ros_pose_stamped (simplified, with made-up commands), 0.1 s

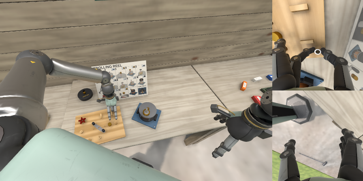R 349 -235 1182, 0 1 -100, 97 -26 -1, 126, tips 0 -75 145, 23 74 147, 0 74 147, -23 74 147. L 454 333 878, -3 -2 -100, 90 42 -4, 12, tips 0 16 145, 23 -90 139, 0 -13 147, -23 -91 139. Base. Head 20 51. Camera 126 27 1609, 59 22 -78, 34 -94 0
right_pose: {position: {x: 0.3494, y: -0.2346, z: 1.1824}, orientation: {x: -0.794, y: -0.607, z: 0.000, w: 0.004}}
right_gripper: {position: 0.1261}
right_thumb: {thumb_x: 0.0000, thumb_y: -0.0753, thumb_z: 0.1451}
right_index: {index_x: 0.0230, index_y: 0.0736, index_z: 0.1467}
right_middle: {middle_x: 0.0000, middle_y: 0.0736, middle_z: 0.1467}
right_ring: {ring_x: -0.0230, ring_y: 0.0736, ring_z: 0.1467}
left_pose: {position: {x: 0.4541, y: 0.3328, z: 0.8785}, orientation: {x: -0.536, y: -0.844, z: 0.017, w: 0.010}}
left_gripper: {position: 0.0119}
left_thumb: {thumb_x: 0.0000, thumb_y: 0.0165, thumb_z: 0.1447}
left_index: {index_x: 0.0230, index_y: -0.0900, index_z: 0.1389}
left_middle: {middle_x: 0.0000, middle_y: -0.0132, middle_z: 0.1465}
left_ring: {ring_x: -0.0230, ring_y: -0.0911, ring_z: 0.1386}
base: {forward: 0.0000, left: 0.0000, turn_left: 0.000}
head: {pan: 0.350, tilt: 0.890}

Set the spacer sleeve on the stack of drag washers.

right_pose: {position: {x: 0.3494, y: -0.2346, z: 1.1825}, orientation: {x: -0.794, y: -0.607, z: 0.000, w: 0.004}}
left_pose: {position: {x: 0.4541, y: 0.3327, z: 0.8796}, orientation: {x: -0.536, y: -0.844, z: 0.017, w: 0.010}}
left_gripper: {position: 0.0000}
left_thumb: {thumb_x: 0.0000, thumb_y: 0.0052, thumb_z: 0.1402}
left_index: {index_x: 0.0230, index_y: -0.0830, index_z: 0.1429}
left_middle: {middle_x: 0.0000, middle_y: 0.0040, middle_z: 0.1394}
left_ring: {ring_x: -0.0230, ring_y: -0.0891, ring_z: 0.1396}
base: {forward: -0.0001, left: -0.0001, turn_left: 0.000}
head: {pan: 0.348, tilt: 0.890}
